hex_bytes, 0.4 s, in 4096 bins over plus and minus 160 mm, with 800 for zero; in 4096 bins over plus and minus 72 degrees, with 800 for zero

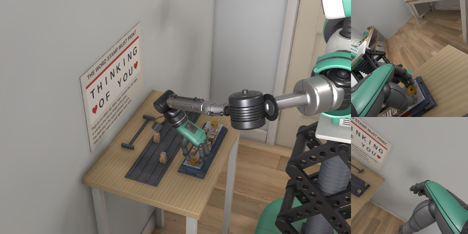R 243 661 1636, 0 100 0, -93 0 38, 96, tips 15 -12 123, 21 106 124, 4 106 125, -13 107 122, -28 104 102. L 61 1048 1154, 3 100 -2, -90 3 43, 24, tips 15 -28 125, 24 -66 125, 6 -67 125, -10 -43 56, -22 -42 51. Base. Camera 1939, 0 60 80, 100 0 0

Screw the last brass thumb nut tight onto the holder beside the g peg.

8008008008008008000008008008008008008008008008008008008008008008007FA7FB7AD8007E32A8AD77FD8347F48007FC8008017EC7FF80882A85D80281D83B800800800
